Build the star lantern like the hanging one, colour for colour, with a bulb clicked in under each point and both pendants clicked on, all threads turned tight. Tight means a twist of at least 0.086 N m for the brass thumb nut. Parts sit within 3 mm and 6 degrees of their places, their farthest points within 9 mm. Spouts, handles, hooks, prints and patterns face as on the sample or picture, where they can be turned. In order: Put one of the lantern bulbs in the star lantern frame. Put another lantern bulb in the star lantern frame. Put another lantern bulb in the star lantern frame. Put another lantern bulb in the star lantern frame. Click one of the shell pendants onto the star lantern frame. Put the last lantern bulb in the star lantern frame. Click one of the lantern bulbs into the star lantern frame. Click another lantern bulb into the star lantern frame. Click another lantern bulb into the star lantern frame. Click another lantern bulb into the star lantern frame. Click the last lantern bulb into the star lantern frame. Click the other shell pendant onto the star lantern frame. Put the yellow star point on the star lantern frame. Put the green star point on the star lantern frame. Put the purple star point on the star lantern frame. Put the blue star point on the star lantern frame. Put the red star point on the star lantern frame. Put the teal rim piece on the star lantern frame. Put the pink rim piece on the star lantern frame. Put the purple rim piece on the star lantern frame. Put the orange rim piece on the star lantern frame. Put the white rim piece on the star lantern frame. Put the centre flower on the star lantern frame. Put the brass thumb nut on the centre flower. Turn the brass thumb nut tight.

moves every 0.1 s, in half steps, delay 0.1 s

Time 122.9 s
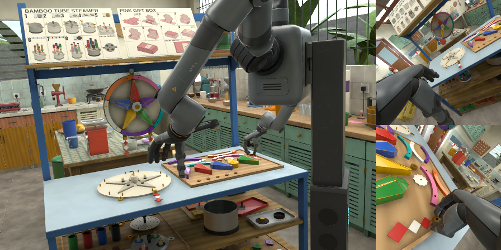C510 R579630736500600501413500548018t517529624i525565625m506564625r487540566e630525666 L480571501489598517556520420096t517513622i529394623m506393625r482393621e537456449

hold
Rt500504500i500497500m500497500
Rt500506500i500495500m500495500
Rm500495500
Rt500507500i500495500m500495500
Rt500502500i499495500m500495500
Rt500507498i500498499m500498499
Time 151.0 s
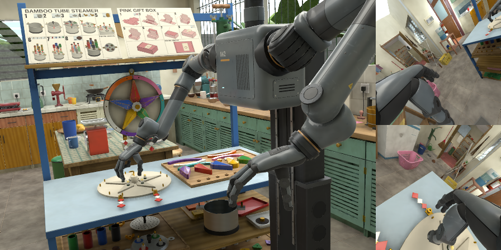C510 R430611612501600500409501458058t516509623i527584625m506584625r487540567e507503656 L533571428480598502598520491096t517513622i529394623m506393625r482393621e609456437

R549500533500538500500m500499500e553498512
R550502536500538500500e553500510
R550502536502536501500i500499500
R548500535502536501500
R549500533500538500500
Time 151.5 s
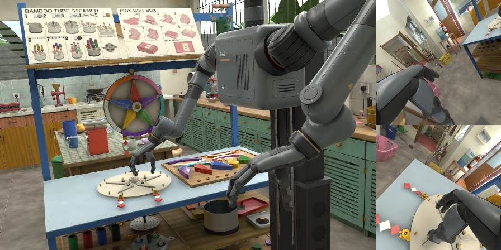C510 R443611621501600500400501493056t516511624i527583625m506583625r487540567e521502659 L533572428480598502598520491096t517513622i529394623m506393625r482393621e609456437

R549502533500538500500
R549502533500538500500e546502499
R549500533500538500500e542498498
R549500533500536500500
R548502535501536498500
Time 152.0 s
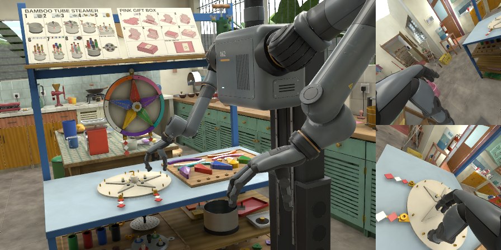C510 R456611631500600499404500529056t516510624i527582625m506583625r487540567e535502659 L533571428480598502598520491096t517513622i529394623m506393625r482393621e609456436

R548502535502538499500
R549500533502538501500e542504492
R549500533500538500500e542500492
R549500533500538500500e545504488
R549500533500538500500e574530470
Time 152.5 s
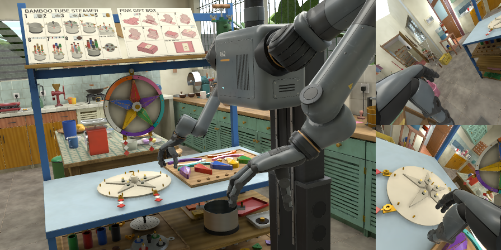C510 R469611640500600499420501561056t516510624i527582625m506583625r487540567e547503657 L533572428480598502598520491096t517513622i529394623m506393625r482393621e609456437

R546500535502536501500e601556447
R549502533500536500500e602562432
R551500532500538500500e581554430
R549500533502538499500e565544436
R547502533502538499500e551536442
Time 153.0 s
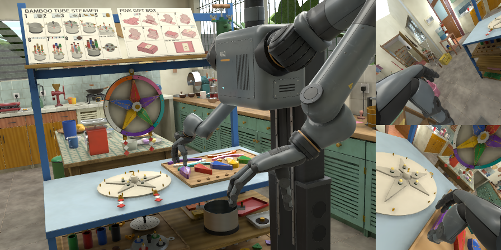C510 R482611650500600499447501585056t516510624i527582625m506583625r487540567e571514643 L533571428480598502598520491096t517513622i529394623m506393625r482393621e609456437

R546502535500538500500e538528449
R548500535500538500500e533522453
R548500535500536500500e525518459
R546498535502536501500e523526452
R546500535502538499500e520540439
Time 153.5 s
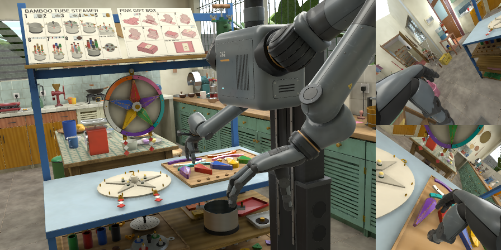C510 R495611659500600499480501598056t516510624i527582625m506583625r487540567e581521630 L533571428480598502598520491096t517513622i529394623m506393625r482393621e609456437

R547500533501538498500e514534448
R549500533500538500500
R548500535502538501500
R548500535501538498500
R546500535501538498500
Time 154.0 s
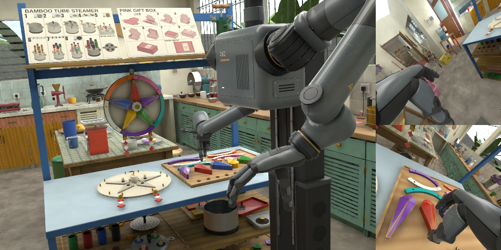C510 R509611669499600500516501599056t516510624i527582625m506583625r487540567e585528618 L532572427480598502598520491096t517513622i529394623m506393625r482393621e609456436

R547500533500536500500e498508493
R547500533500536500500e497508495
R548500535502538499500e495510496
R548500535502538499500
R546498535500538500500
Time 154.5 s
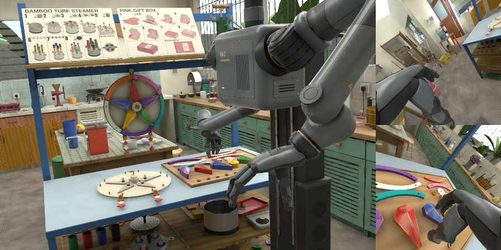C510 R522612678500600500549500587056t516510624i527582625m506583625r487540567e584531615 L533572428480598502598520491096t517513622i529394623m506393625r482393621e609456437

R546500535500538500500
R546500535501536498500
R546500535500536500500
R548498535500538500500e488508511
R547502533501538498500e485508514
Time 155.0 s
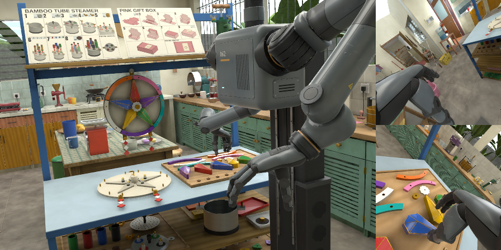C510 R535612688499600500577501564056t516510624i527582625m506583625r487540567e581535615 L533572428480598502598520491096t517513622i529394623m506393625r482393621e609456436

R541510531501534498500e481512513
R534524527500528500500e480514511
R524542518500518500500
R514552510502510499500
R505542504
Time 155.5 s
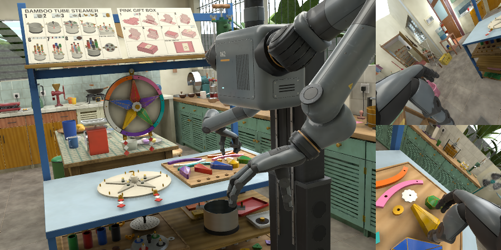C510 R545617695499600499592501540056t516510624i527582625m506583625r487540567e576538618 L533571428480598502598520491096t517513622i529394623m506393625r482393621e609456437

R500526500
R500512500500500500500
hold
hold
R504506499
